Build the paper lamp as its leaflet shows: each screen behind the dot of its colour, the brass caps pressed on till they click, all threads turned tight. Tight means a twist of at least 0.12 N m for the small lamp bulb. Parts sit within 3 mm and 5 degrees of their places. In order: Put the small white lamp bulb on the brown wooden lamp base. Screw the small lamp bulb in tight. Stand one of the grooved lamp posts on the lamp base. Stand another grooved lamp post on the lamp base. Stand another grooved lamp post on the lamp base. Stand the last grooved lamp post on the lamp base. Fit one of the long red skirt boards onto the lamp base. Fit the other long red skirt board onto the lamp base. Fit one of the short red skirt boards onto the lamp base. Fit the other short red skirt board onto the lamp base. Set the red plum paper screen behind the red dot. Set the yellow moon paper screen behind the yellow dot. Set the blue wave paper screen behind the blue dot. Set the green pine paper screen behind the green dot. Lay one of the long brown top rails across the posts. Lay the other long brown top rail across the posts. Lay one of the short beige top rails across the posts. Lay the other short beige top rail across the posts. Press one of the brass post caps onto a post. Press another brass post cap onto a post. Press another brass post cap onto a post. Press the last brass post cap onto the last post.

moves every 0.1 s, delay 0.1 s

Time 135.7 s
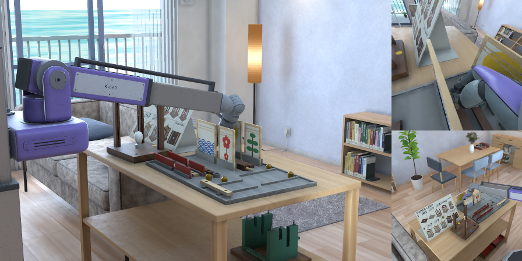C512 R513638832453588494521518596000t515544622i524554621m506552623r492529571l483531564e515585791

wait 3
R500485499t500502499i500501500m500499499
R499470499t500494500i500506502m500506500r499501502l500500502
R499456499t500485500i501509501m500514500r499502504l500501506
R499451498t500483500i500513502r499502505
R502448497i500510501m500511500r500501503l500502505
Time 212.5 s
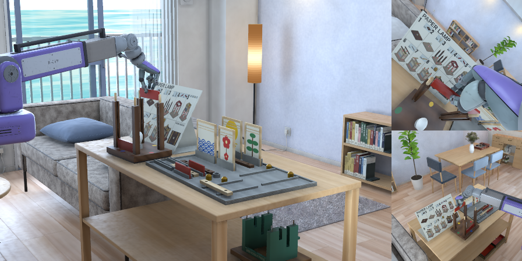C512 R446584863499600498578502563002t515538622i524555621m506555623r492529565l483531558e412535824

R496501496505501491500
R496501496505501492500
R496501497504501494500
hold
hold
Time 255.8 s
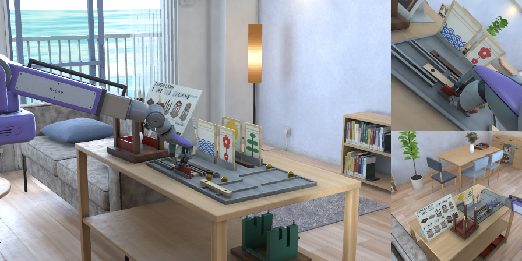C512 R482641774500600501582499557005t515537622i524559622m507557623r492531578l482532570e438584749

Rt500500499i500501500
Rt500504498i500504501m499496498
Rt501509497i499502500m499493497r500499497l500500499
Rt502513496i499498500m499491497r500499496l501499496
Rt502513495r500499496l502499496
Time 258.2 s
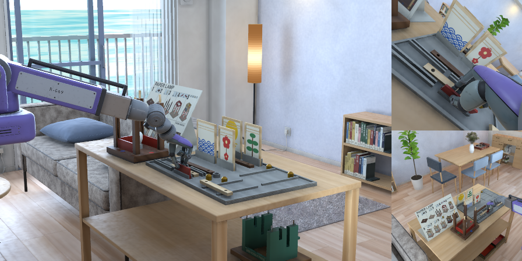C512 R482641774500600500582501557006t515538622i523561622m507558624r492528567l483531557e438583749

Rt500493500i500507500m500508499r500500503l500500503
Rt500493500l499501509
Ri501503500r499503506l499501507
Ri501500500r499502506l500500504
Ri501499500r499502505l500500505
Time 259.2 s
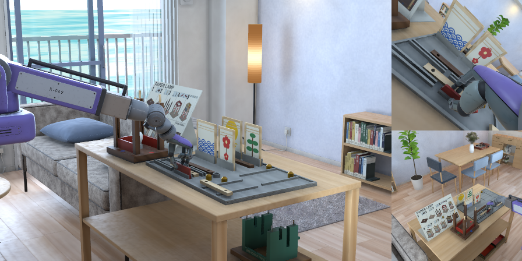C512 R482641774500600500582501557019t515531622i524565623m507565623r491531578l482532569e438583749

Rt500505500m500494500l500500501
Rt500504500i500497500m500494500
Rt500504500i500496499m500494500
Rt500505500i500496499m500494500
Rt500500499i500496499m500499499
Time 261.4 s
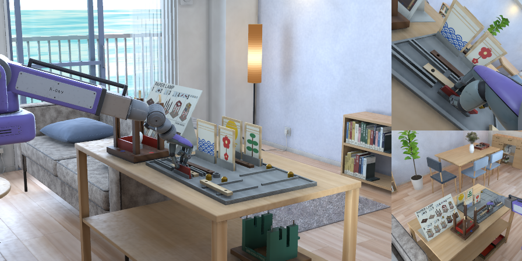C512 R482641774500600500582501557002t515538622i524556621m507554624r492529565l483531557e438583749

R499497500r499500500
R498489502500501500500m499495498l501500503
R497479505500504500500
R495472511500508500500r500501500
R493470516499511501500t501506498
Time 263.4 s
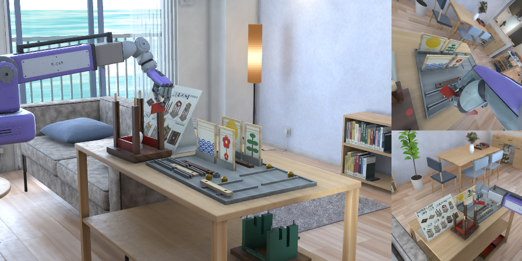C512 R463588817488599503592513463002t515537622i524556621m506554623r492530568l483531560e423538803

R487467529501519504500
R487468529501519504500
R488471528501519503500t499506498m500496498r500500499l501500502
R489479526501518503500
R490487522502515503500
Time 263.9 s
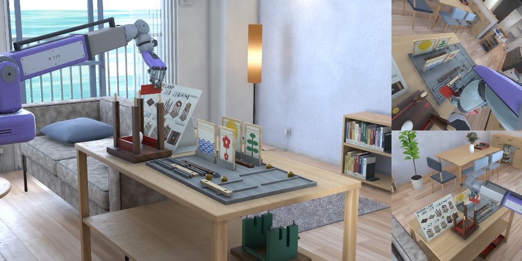C512 R456573832486599509575517436002t515537622i524556621m506554623r492530568l483531560e424524822

R492499516502511502500
R495506510501508501500
R497507505
hold
hold
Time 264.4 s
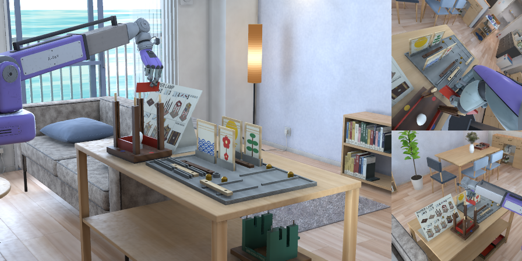C512 R453573839485598513564519425002t515537622i524556621m506554623r492530568l483531560e424523831

hold
hold
hold
R500499498
R500499497
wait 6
R501506498501500501500
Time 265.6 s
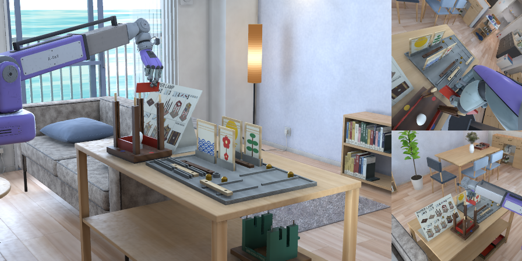C512 R453573838485598513564520426002t515537622i524556621m506554623r492530568l483531560e424523831

R501513498502501501500
R501519498
R500521498501500501500
R500520498
R500516498
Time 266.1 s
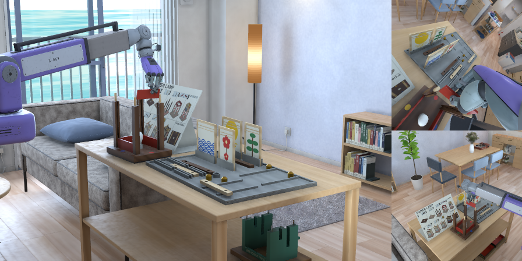C512 R454581838484598515563522426002t515537622i524556621m506554623r492530568l483531561e425529830

R500508498t501506498i499498499
hold
R500499499
hold
hold
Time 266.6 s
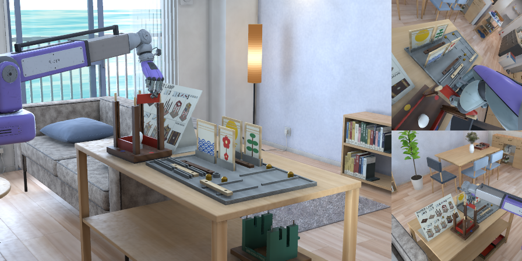C512 R454585838483598515563522426002t515537622i523556621m506554623r492530568l483531561e425532830

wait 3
R500499498500499501500
R500499498500498501500
R500499499501497502500
R500499499
hold
R500499498500499500500
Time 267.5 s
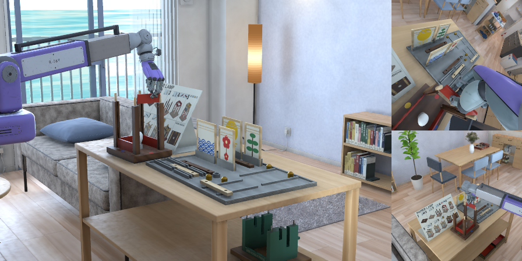C512 R454585838481597515565524428002t515537622i523556621m506554623r492530568l483531561e426532829

hold
hold
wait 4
R499500499
R498500499
R498501499
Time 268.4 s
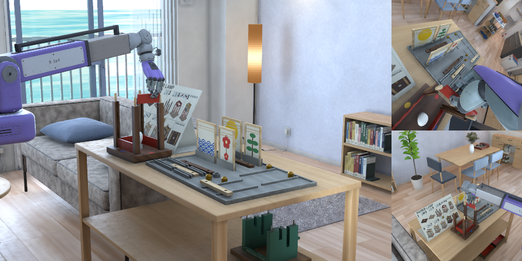C512 R454585838481597514566524428002t515537622i523556621m506554623r492530568l483531561e426532829

R499501499
hold
hold
R501499498t499506498
R501499497
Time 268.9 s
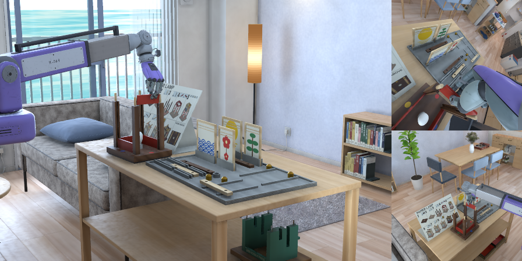C512 R453586838481597514566524428002t515537622i523556621m506554623r492530568l483531561e425533829

R501499497
R500500497
R500500498
R500500499
hold
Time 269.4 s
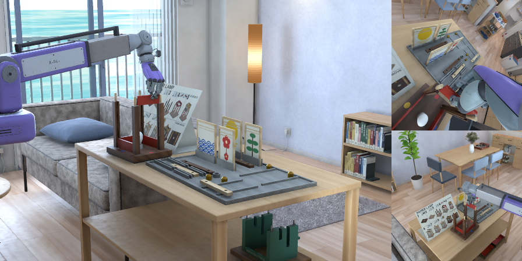C512 R454586838481597514566524428002t515538622i523556621m506554623r492530568l483531561e426533829

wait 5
R500499499500502501500
R500499500500503501500
R500499499500503500500
R500499499501502499500
hold
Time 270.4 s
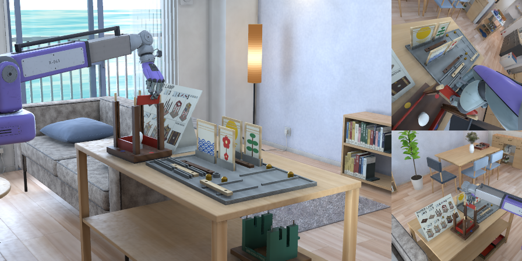C512 R454586838481597515563524426002t515538622i523556621m506554623r492530568l483531561e426533830

hold
R500499498500498499500
R500499498500497499500
hold
R499499498501499499500
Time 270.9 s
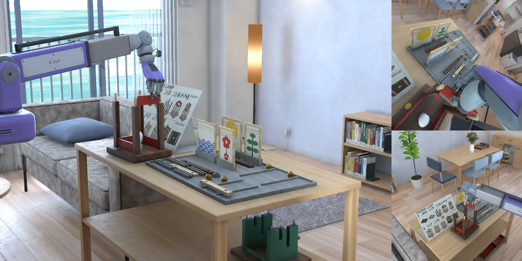C512 R454586838482597515565523427002t515538622i523556621m506554623r492530568l483531561e426533829

R499499498501500499500
R499499498501501499500
hold
hold
hold
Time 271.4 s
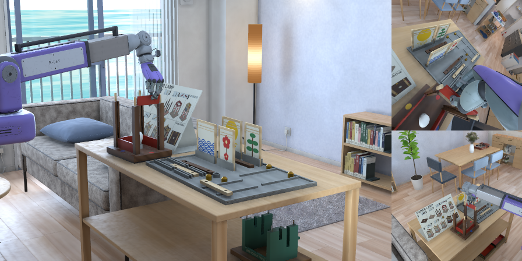C512 R454586838483597516565523427002t515538622i523556621m506554623r492530568l483531561e425533828

hold
hold
hold
R500500498
R500501498
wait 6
R499499499499500499500
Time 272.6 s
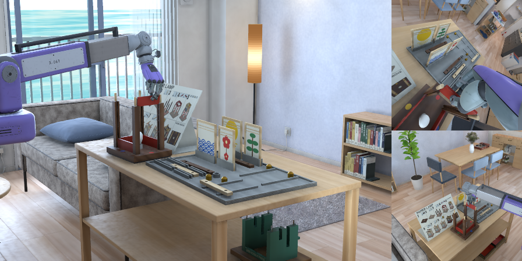C512 R454587838483597516565523427002t515538622i523556621m506554623r492530568l483531561e425534828

R499499500498500498500
R499499501497500497500
R499500500497500497500
R498500500497500497500t501506498
R498500500496500497500
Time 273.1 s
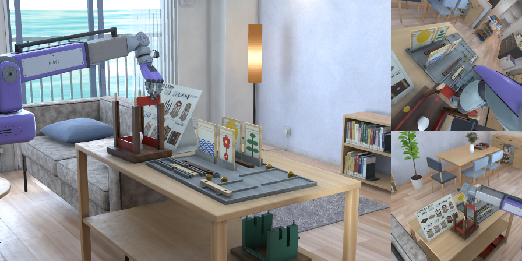C512 R453587838487598512565518427002t515538622i523556621m506554623r492530568l483531561e423535830

R498500500496500497500
R499500500496500497500
R499500500497500498500
R499500501497500498500
R498501501496500497500
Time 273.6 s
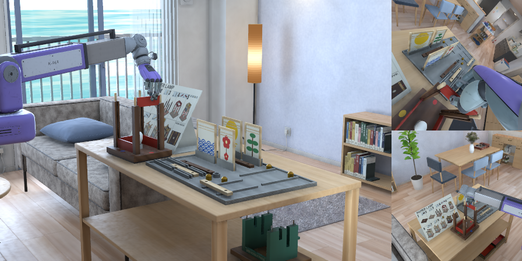C512 R453587839491599506566510426002t515537622i523556621m506554623r492530568l483531561e421536834

R498501500496500497500
R499504499497500497500
R499508499
R499514499500500498500
R499518499501500498500
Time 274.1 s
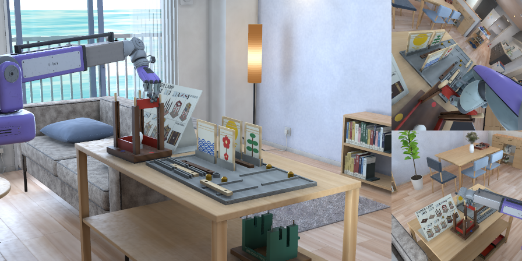C512 R452590839496600501566504425002t515537622i523556621m506554623r492530568l483531561e418540836

R499524498501500498500
R499529498
R499535498
R500538499
R500541499
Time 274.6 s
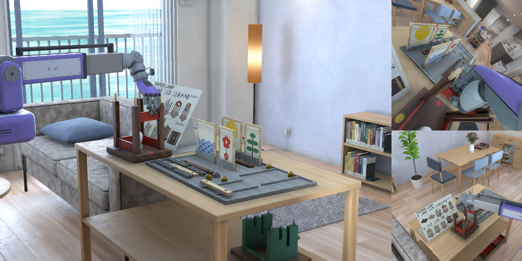C512 R452605839498600502567503425002t515537622i523556621m506554623r492530568l483531561e417551836

R500541499
R500541498
R500540498
R500537498
R500534499
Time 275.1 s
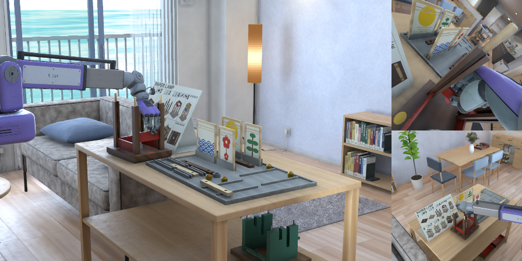C512 R452625839498600502567503425002t515537622i523556621m506554623r492530568l483531561e417569836

R499527499
R500518499
R500509498
hold
hold
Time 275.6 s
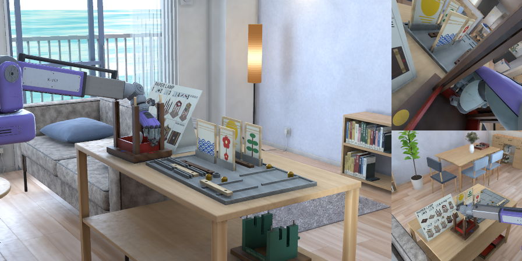C512 R452636839498600502567503425002t515537622i523556621m506554623r492530568l483531561e418579836

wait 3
Rt500503499i500499500m500498499r500500499l500500501
Rt501500500i500499500m500499500r500500501l499500500
Rt500499500i500501500m500501500r499500500l501500500
Rr500500499l501500500
Rt500499500i500502500m500502500r500500499
Ri500502500m500502500
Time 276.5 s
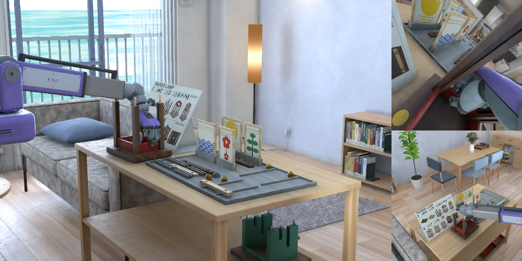C512 R452636839498600502567503425005t515535622i523556621m506555623r492530568l483531560e418579836

Rt500496499i500504500m500504500
Rt500497500i500502500
Rt500497500i500502501m500504500r500500502l500500502
Ri500504501m500505500r499500503l499501504
Ri500504501r499502505l500501505
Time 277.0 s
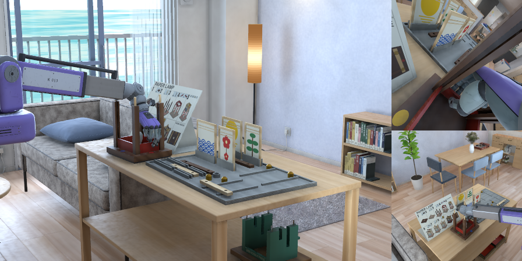C512 R452636839498600502567503425012t515532622i523560621m506559623r492530569l483530561e418579836

Rr499502504
Rr500501503
Ri500500501r500500502l500501502
Rr500500502l500501502
R500496499r500500502l500501502
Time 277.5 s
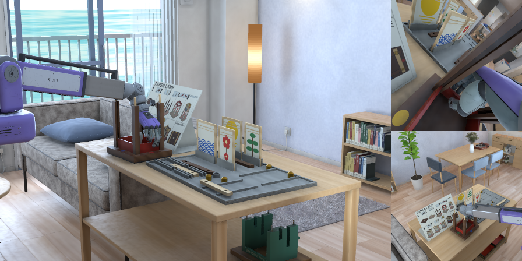C512 R452636839498600502567503425017t515531622i523564623m506563623r492531575l482532566e418579836

R500484499r500500502l500501502
R500470499l500500502
R499458499r500500501l500500503
R499451499
R500446499
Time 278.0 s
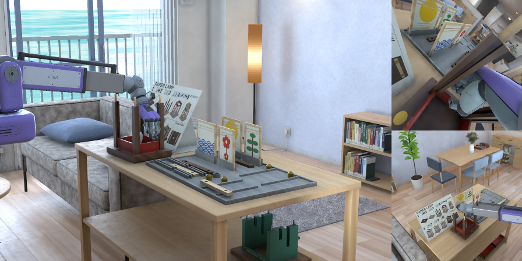C512 R452626839498600502567503425017t515531622i523564623m506563623r491531578l482532569e417571836

R500443499l500500501
R500442498
R501442498
R502445497500499500500
R505450496500498500500
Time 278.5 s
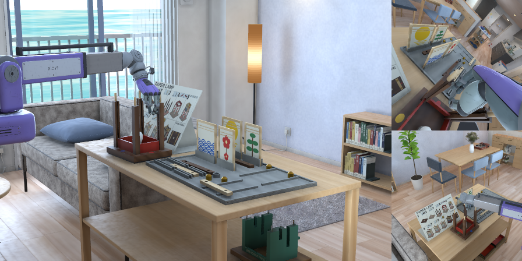C512 R452599839498600503567503425017t515531622i523563623m506563623r491532578l482532570e417548836

R510461492500494500500
R517473488500491500500t500499500i500501500m500501500
R525486484500487499500m500502500
R530496481500483499500
R533503479500481499500i500501500
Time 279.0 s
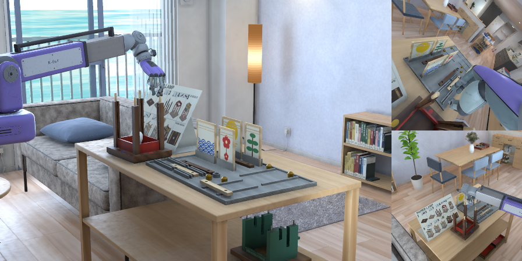C512 R459582835497600502575503434018t515531622i523564623m506564623r491532578l482532570e421534830

R534506477500480499500
R535507477500480499500
R535508476500480499500
R536508476500480499500
R535508477501480499500
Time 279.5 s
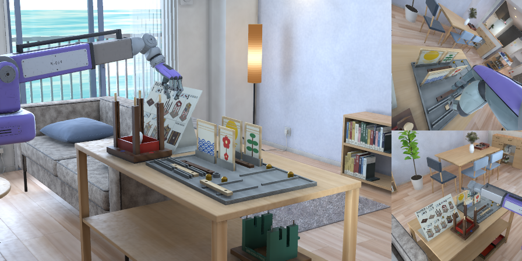C512 R475585826497600501592503462019t515530622i523565623m506565623r491532578l482532570e431536815

R535508477501480499500
R535508477500480499500
R536508477500480498500
R535508477501480498500
R534508477501480499500
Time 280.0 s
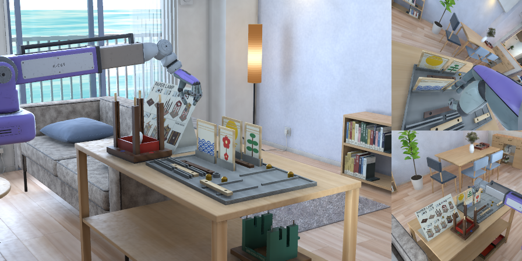C512 R493589815498600500600502495020t515530622i523565623m506565623r491532578l482532570e445540799

R535508477501480499500
R536508477501480499500
R535507477501480499500
R534507477500480499500
R533508478500481499500
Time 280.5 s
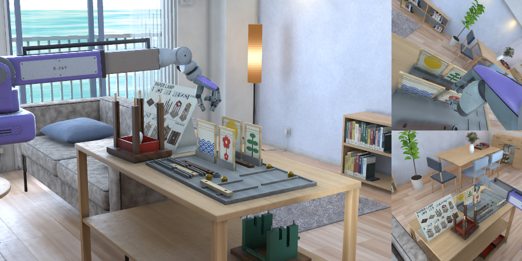C512 R510593805499600500596501529020t515530622i523565623m506565623r491532578l482532570e462544783

R531510480501483499500
R527512482501485499500
R520514486501488499500
R513516490500492500500
R506511494500496500500
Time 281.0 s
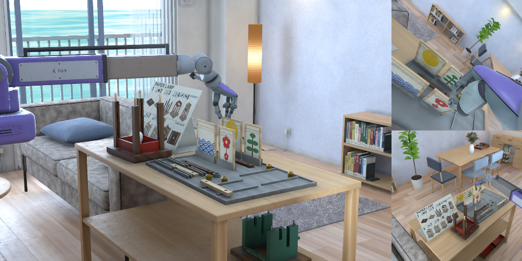C512 R525599796500600500584500555020t515530622i523565623m506565623r491532578l482532570e479549770

hold
hold
R499499500
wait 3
R499498500
hold
hold
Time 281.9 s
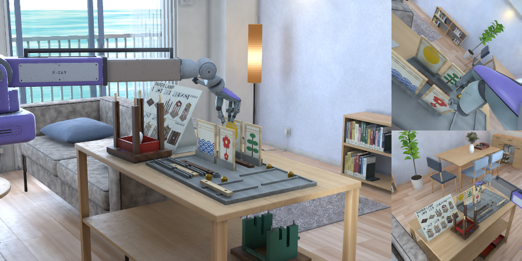C512 R526602795500600500582500557020t515530622i523565623m506565623r491532578l482532570e482551768

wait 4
R498508499
R498518499
R498523499
R499520499
R499512499
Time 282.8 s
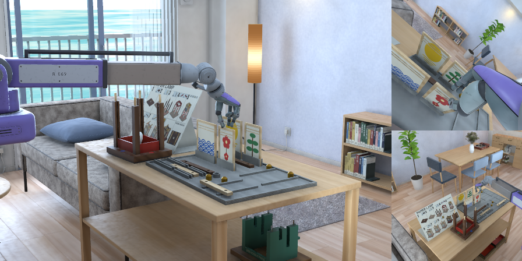C512 R526608795500600500582500557020t515530622i523565623m506565623r491532578l482532570e482556769

hold
hold
Rt500502500i500496500m500497500
Rt500505500i500493499m500494500
Rt500505500
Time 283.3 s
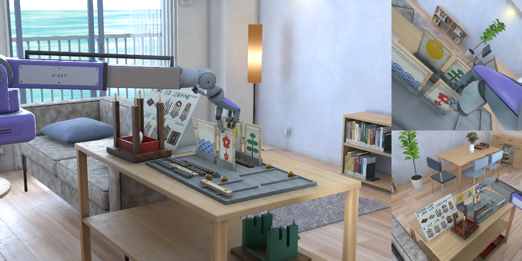C512 R526611795500600500582500557019t515531622i523564623m506565623r491532578l482532570e481559768

Rt500505500i500495499m500494500
Rt500504500i500496499m500494500
Rt500504500i500496499m500494500
Rt500505500i500496499m500494500
Rt500504498i500499500m500498499
